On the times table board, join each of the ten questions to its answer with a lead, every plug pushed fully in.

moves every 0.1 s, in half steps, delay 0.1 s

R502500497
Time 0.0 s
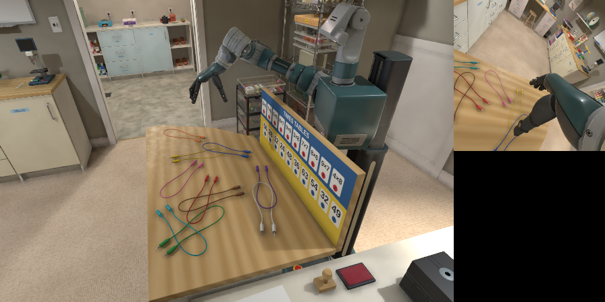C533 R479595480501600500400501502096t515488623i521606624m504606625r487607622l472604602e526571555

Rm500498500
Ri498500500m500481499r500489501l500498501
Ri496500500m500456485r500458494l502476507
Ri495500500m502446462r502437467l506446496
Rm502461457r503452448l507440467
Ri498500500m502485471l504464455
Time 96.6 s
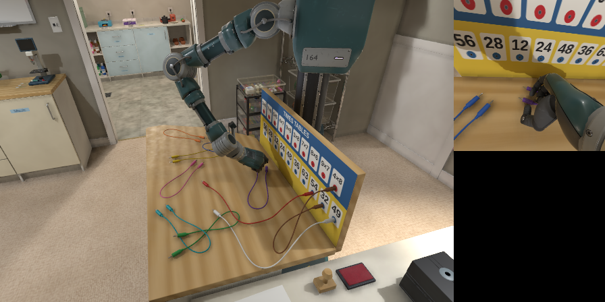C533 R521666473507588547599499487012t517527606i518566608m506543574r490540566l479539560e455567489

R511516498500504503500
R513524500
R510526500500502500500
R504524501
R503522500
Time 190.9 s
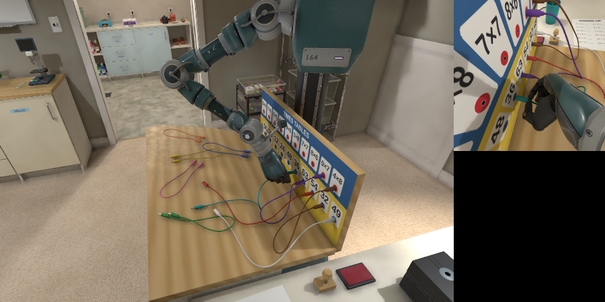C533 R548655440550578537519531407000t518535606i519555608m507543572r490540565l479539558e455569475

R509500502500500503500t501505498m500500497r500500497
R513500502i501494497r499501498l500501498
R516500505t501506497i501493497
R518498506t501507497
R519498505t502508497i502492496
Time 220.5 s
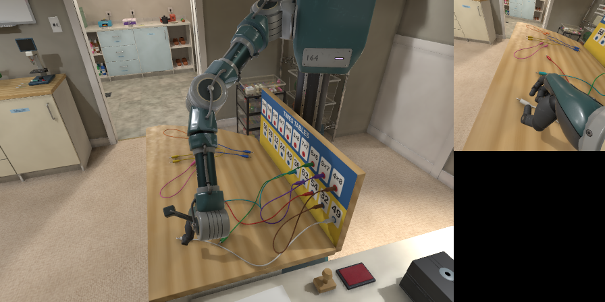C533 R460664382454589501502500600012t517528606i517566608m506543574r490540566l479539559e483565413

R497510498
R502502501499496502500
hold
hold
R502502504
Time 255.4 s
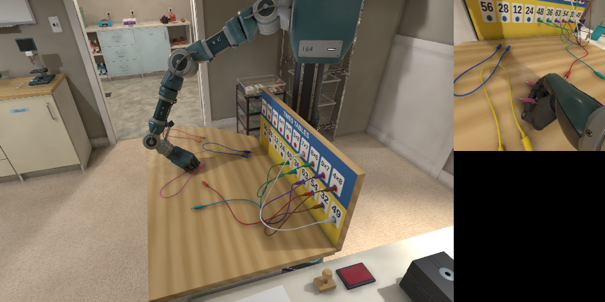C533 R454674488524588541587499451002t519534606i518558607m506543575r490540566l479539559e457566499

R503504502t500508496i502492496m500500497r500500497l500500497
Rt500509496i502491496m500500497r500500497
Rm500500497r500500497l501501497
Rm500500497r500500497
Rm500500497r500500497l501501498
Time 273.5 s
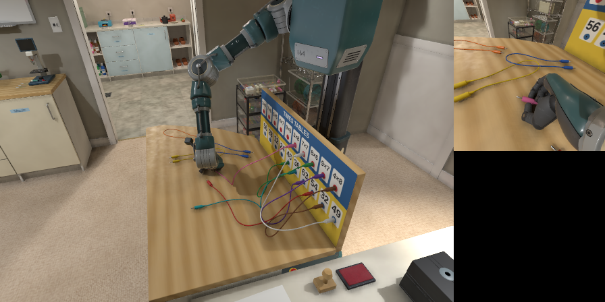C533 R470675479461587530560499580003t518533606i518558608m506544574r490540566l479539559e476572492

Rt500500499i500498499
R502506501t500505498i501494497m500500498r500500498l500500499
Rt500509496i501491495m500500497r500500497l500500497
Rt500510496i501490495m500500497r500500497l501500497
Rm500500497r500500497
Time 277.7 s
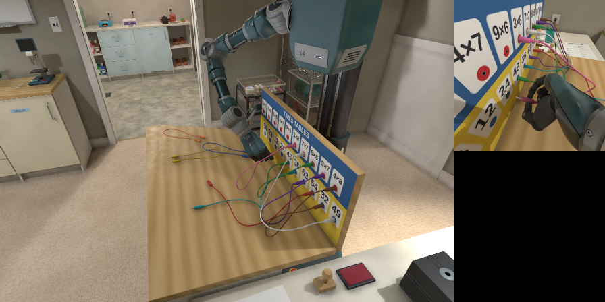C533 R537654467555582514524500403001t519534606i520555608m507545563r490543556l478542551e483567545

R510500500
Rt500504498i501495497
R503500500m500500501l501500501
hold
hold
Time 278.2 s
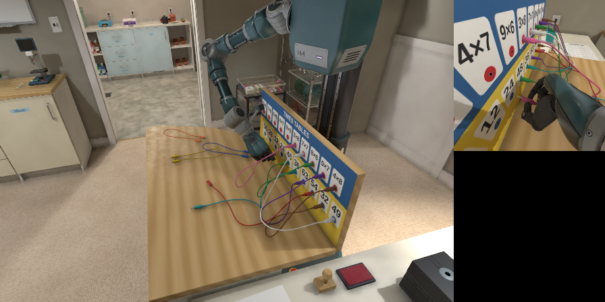C533 R539654467555582513524500403002t519534607i519556608m507545563r490543556l478542551e483567545

hold
hold
R508508499
R514516498500500503500
R516514499
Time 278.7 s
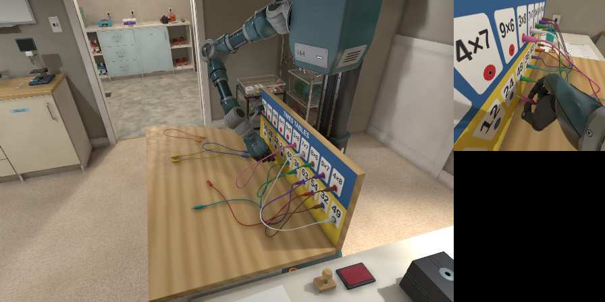C533 R539656467555583514524500403002t519534606i519556608m507545564r490543556l478542552e484568545

R513504500
R510500503
R510498503e498496499
R513498502e497496498
R513494500
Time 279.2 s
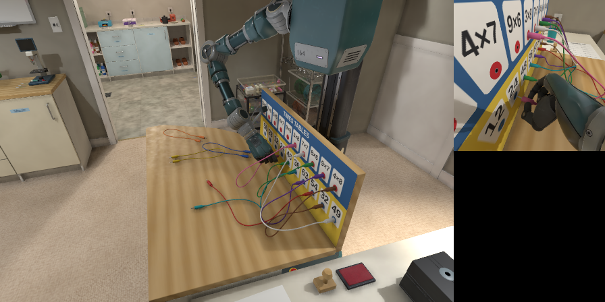C533 R542657468554583514524500403002t519534606i519556608m507545564r490543556l478542552e484569544

R512492501
R510490503
R510494503
R510496500t500505498i501494496
Rt501506497i502493495m500500499
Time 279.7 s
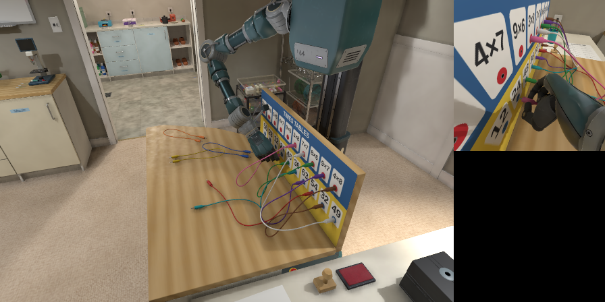C533 R543655468554583513524500403002t518534606i519556608m507545564r490543556l478542552e483568544

Rt501507497i502492495l500500499
R509500502501502498500t501511495i502489495
R514500505501508496500t502517490i503483489m500500501l500499500
R521500509501516496500t503522487i504480486
R530500510501518496500t503522486i504479485
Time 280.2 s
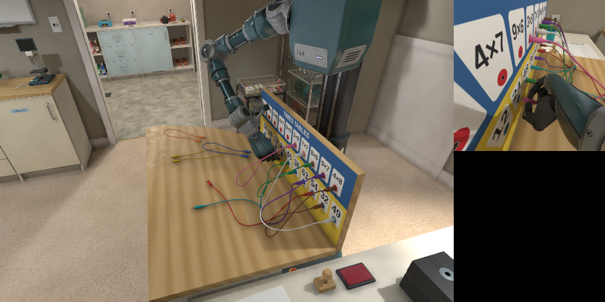C533 R544655468556582512520500402001t517535606i519555608m507545563r490543556l478541551e483568544

R531500509502518494500m500500499l500501500
R536500509502512494500
R537498511501508496500
R537500511
hold
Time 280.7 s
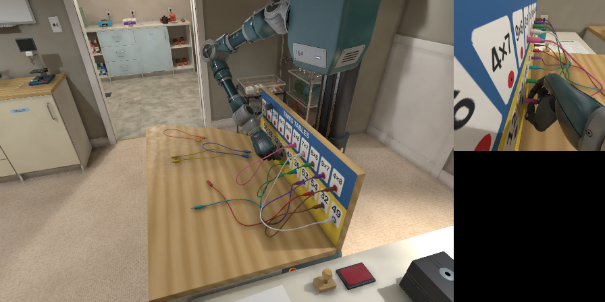C533 R546655469559581504508500400000t512536605i519555608m507545563r490543556l478542551e486568548

R518500503503494500500
R508500499502486501500
R506500499500488503500
hold
R507498500
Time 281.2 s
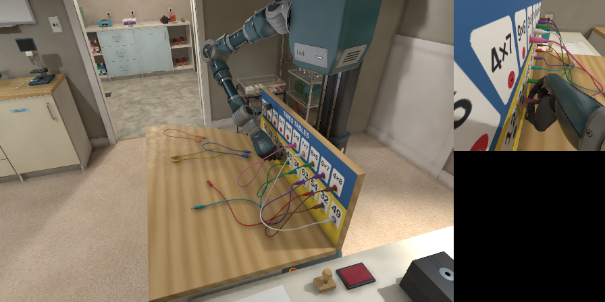C533 R546655469558581508513500401000t512536605i519555608m507545563r490543556l478542551e485568547

hold
hold
hold
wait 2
R510500503501504496500
R515500504500508493500
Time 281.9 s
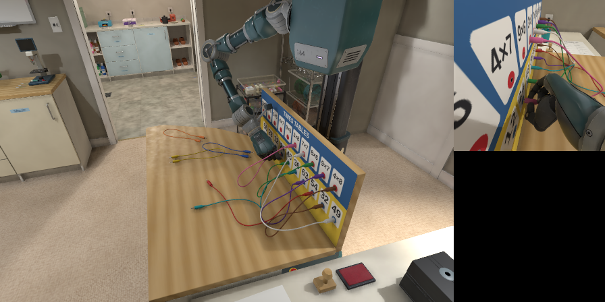C533 R546655469558581508513500401000t513536605i519555608m507545563r490543556l478542551e485568547

R520498507500508493500
R526498509502506494500
R530498510502502494500
R533496510
R534498511
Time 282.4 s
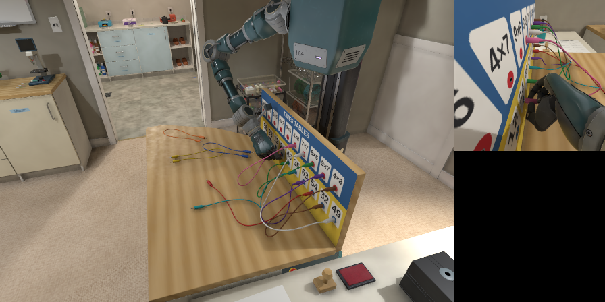C533 R546655469561579504507500400000t511537605i519556608m507545563r490543556l478542551e486568549

Re498500496
R515500504501498498500
R504500498502496501500
R504500498
R504500498
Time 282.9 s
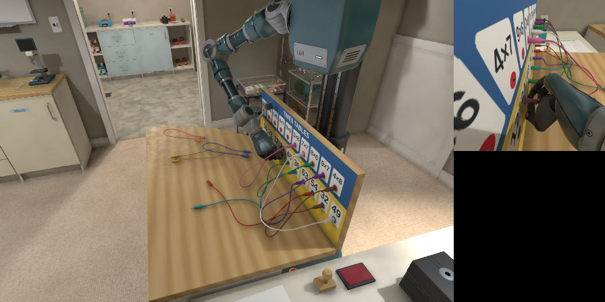C533 R547655469561579505508500400000t512536605i519555608m507545563r490543556l478542551e486568548

hold
hold
R506500499500498500500
hold
hold
hold
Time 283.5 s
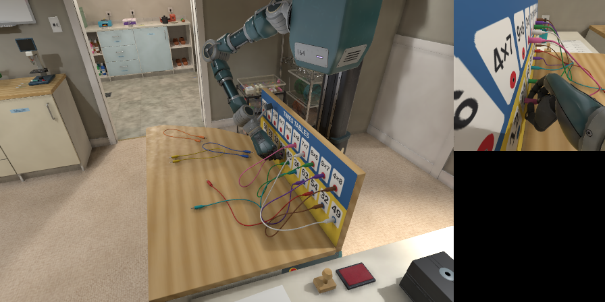C533 R547655469561579506509500400000t513536606i519555608m507545563r490543556l478542551e486568548

hold
Rt506514492i503486490m500499503r500499502l501499502
R506500499t505502498i500501497m500499506r500499503
Rt504493500i499510499m500499510r500498508l501498507
Rt504492501i498511500m500499508r500499505
Rt503491502i499509501m499500506r500499504l500499504
Rt501497501i500503501m499500503r500500504l500500502
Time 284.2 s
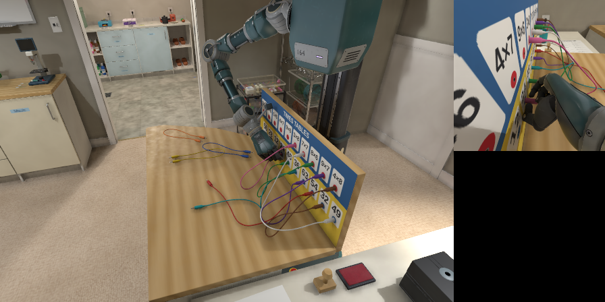C533 R547655469561579506509500400008t517531605i518564607m507543571r490540563l479540557e486568548

Rm499501504r499500505
R502498497i500499500m500501504r499500505l500499501
R489488494
R471474488500498500500m500501503
R445462480500492500500i500499500m500501500
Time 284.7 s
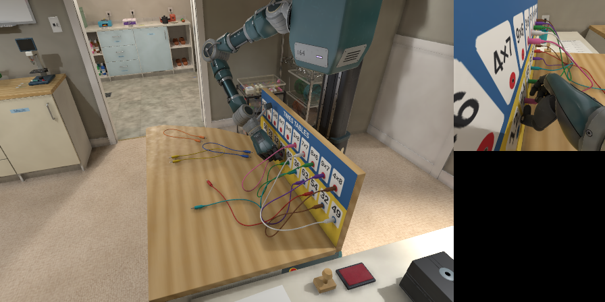C533 R546654469561579506509500400013t518527606i518567608m506543575r490540568l478539560e485567548

R423462476502480501500m500500499r501500499
R403478472500458503500r501500498
R394492467499440504500e460506427
R389500464498432506500r500500498e455510401
R391504465498430506500e458510387
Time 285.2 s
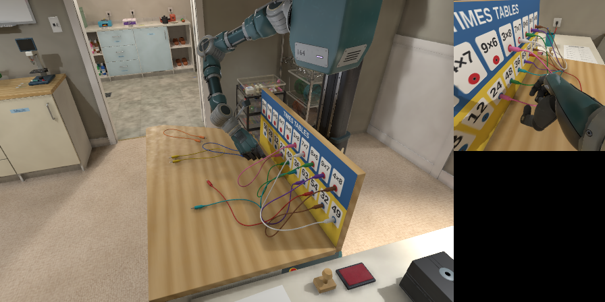C533 R525648464556580521535500407012t518528606i518566608m506544575r490540567l478539560e480565541

R397506467496428505500e468512380
R403508469496428505500e476510376
R412512473496428505500e484508375
R421516475496428505500e494506375
R431520478496428505500
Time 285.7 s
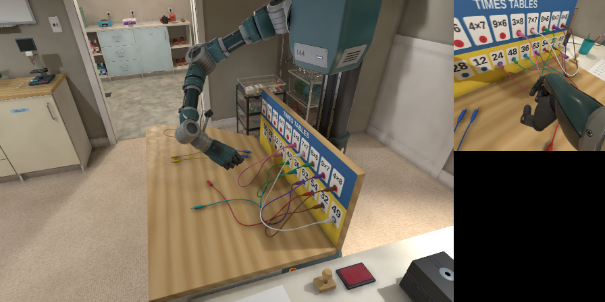C533 R498649456531583546584499445012t518528606i518566608m506544575r490540566l478539560e472567511

R442522481496428505500
R452526486495428504500
R460530490495426504500
R466534492495426504500e525506421
R469534491496430502500e526504429
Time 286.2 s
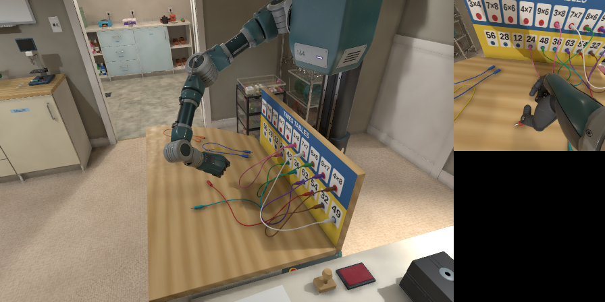C533 R482655452498586551600499505012t518528606i518566608m506544575r490540566l478539560e476569485

R472536491496440502500
R479536491497454500500
R486532495497468500500
R491526498497478500500
R496514499
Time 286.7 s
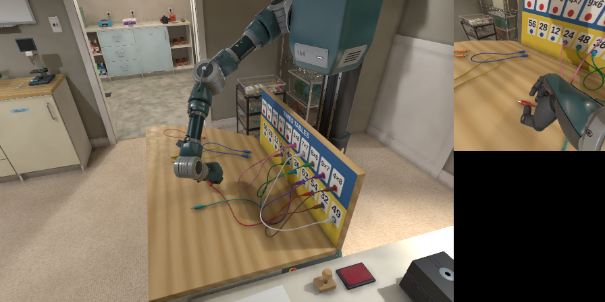C533 R474665450476588541586499551012t518528606i518566608m506544575r490540566l478539560e482572473

hold
hold
hold
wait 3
R504498501
hold
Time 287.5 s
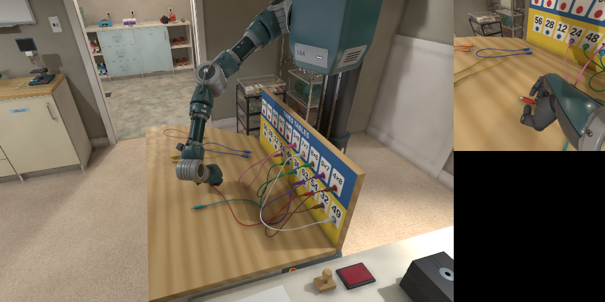C533 R473667449474588540584500555012t518528606i518566608m506544575r490540566l478539560e484573472

hold
hold
R506504505500502500500
R514514511500508500500
R516522512501508498500
R511526508
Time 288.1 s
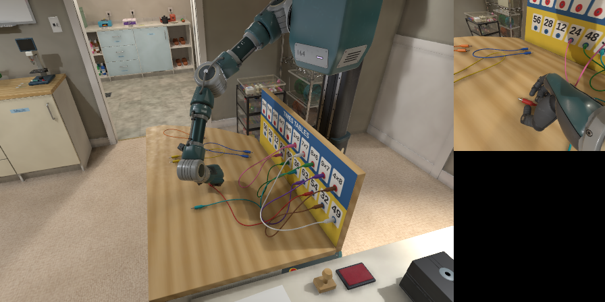C533 R475668451476588541586500552012t518528606i518566608m506544575r490540566l478539560e484574473

R506524502500502500500
R506520499
R503516500
R503512500t500501500i500499500
R503508500t500505500i500495500
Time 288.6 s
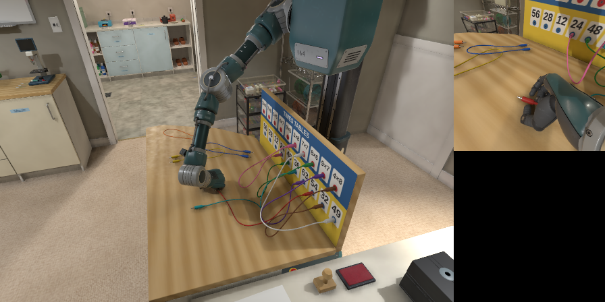C533 R476674452477588541586499551012t518528606i518566608m506544575r490540566l478539560e488578471

R503502500
Ri501495500
Ri501495500
R503502500t500502500i501495500
R503504500i500495500
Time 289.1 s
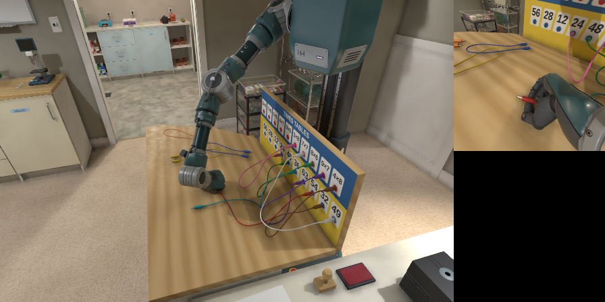C533 R476675452477588541586499551004t518533606i519559608m506543575r490540566l478539560e489579470

Rt500503500i500497500
Rt499501499i500497499m500500499
R502506501t500506497i501494497m500500497r500500498l501501498
Rt500509496i501491495r500500497
Rt500509496m500500497r500500497l501501497
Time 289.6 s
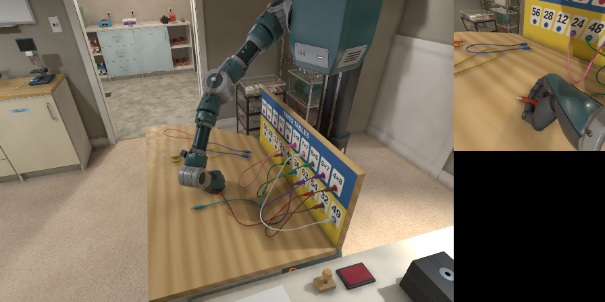C533 R476675452477588541586499551001t518534605i519556607m506544573r490540565l479539558e490579469

Rm500500497r500500497
Rm500500497r500500497l500500498
Rm500500497r500500497l500500498
R504504501
Ri502491496m500500497r500500497l500501498
hold
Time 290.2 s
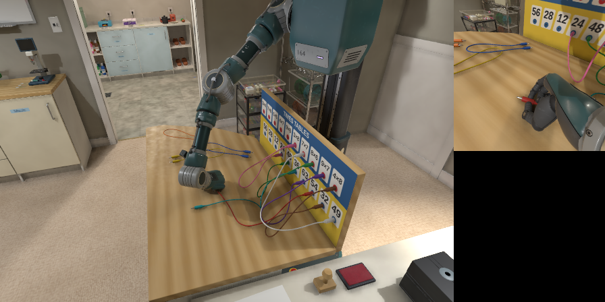C533 R475675452477588541586499551000t518535605i519556607m506544568r490540560l479540555e490579469

Rt500509496m500500497r500501498l500501498
hold
R504496501
R504484501499500502500m500501498r499501499l500501499
R504466501
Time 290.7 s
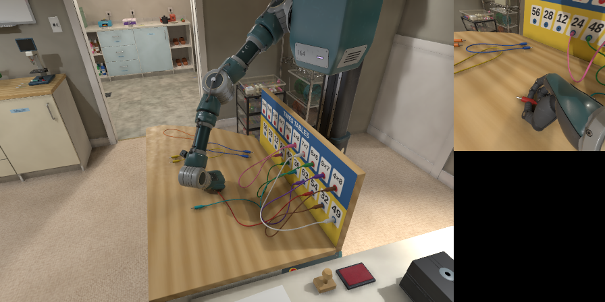C533 R476675452477588541586499551000t518535606i520556608m506544564r491541557l478541552e489579470

R504448501500504500500t500507497i500493497m500501499r500501499
R518438503500516500500t500504498i499495498r500502499l500500499
R535434504500532500500i500495498
R551438506502546501500t501506498i501494497e463472555
R562448507503558500500t501507497i502493496e470480563
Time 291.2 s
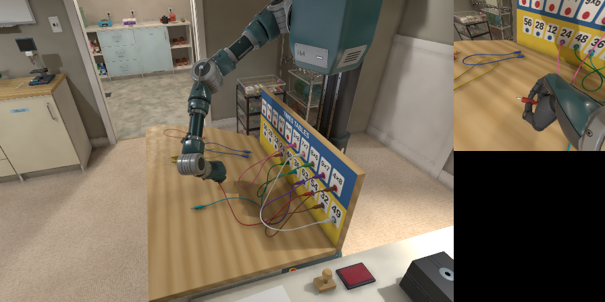C533 R479662452480588542591501541001t517534606i519556608m506545562r490543556l478542551e479572480

R568454506501566498500t501508496i502492495e474486573
R571458506501570498500t501509495i501491495
R570458508501570498500t501510495
R571460509501568498500i502491495
R570458508501568498500e495486596
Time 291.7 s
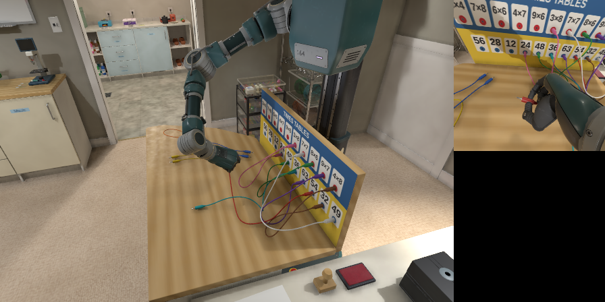C533 R496650454506588547599501486001t518535606i519555608m506545562r490543556l478542551e472567499

R571458506501568498500e499482597
R570458508500568500500e505482602
R571460509500568500500e513482602
R571460509501570498500e519480600
R571460509500570497500e523474595
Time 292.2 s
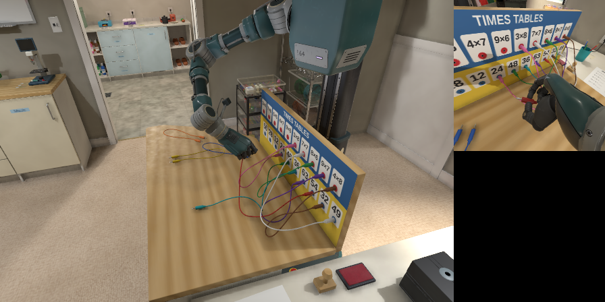C533 R514639456532588536574501433001t517534606i521555608m506545562r490543556l478542551e472563525

R571462509498564499500
R573466510500558500500
R572476512501544498500
R567488511500528497500
R554498508498514499500
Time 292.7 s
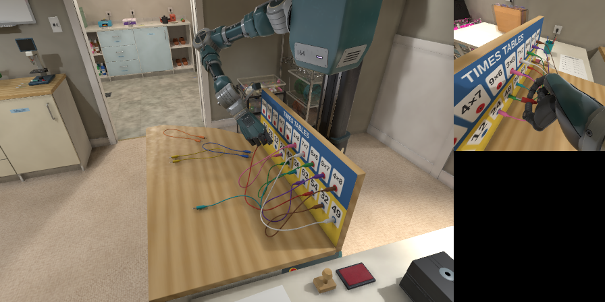C533 R533630458546587516530501405001t517534606i521555608m506545562r490543556l478542551e478558544

R540502507t502507497i499493497
R524502505500502500500t502505498i499496498
hold
R506500499m500500501l501500501
hold
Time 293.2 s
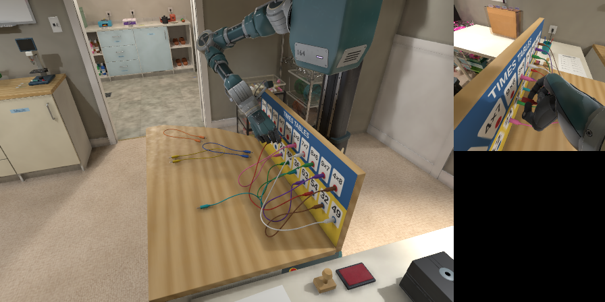C533 R541630459548587512524500403001t518534607i519556608m506545562r490543556l478542551e480560547

hold
hold
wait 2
R503502500
hold
hold
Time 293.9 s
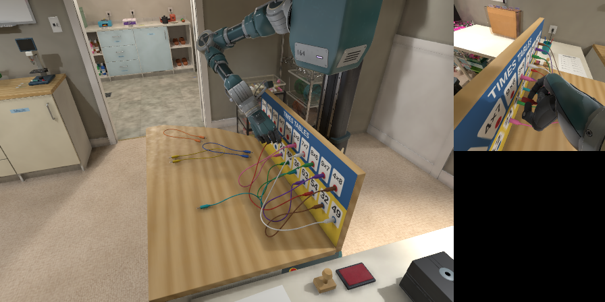C533 R541630459548587512524500403001t518534607i519556608m506545563r490543556l478542551e480560546

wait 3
R508500496498506513500
R511498496493512522500
R512496497494510518500t500505497
R511498498
R510500500
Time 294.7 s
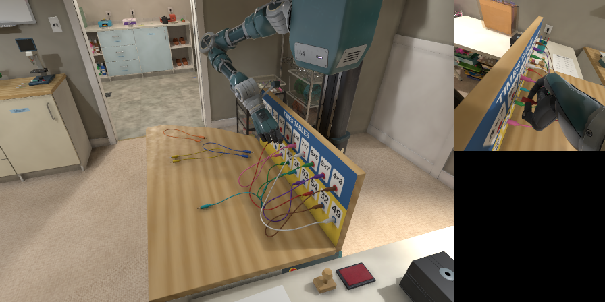C533 R542630459539592507519499402001t518534606i519556608m506545563r490543556l478542551e483562549

R510500500
R512500501
R513500502
R513500502
R512500501
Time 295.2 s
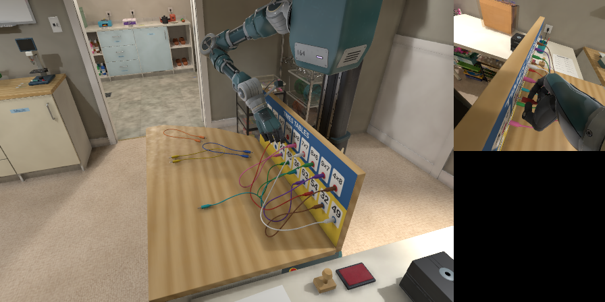C533 R544630459539592507518500402001t518534606i519556608m506545563r490543556l478542551e484564549

R510498500
Rt501506498i501494497
R507500500t501507497
Ri501492496
R507500500500502500500t503510495i502490494
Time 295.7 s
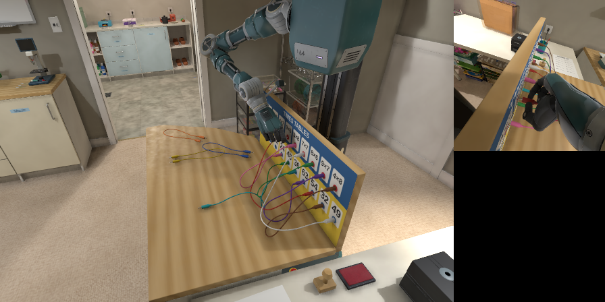C533 R545630459539592507518499402001t517535606i519556608m506545563r490543556l478542551e484564549

R512500501500506500500t503517491i503484490r500499501
R518500503500510500500t504522486i504480486
R525500507500512500500r499500500
R528498509500512500500t505523485r500501499
R534498508501510498500m500500499l500500499
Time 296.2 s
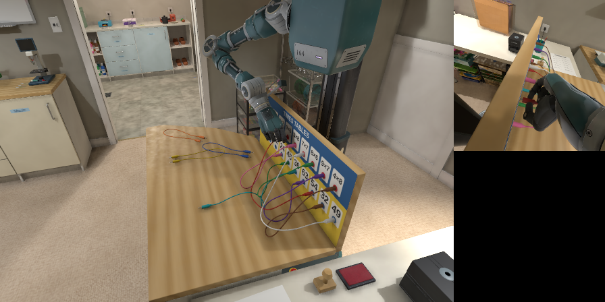C533 R546630460539592504513499401000t516535606i519555608m506545563r490542557l478542552e487566552

R537498508501508498500t506522486
R534498505
Rt507521487i505479485
R514498501500496497500
R502500497500492497500
